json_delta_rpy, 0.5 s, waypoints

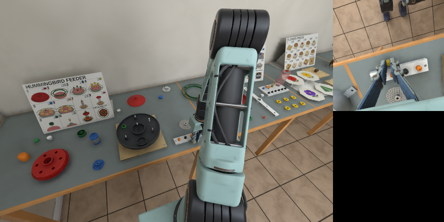R 385 -191 34, -1 1 -100, -2 100 1, 12. Base. Camera -3 110 727, 67 -22 -71, -31 -95 0

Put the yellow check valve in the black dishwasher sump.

{"arm": {"position": {"x": 2.0, "y": 2.5, "z": 18.5}, "grip": 0.00}, "base": {"forward": 0.0, "left": -0.1, "turn_left": 0.0}}
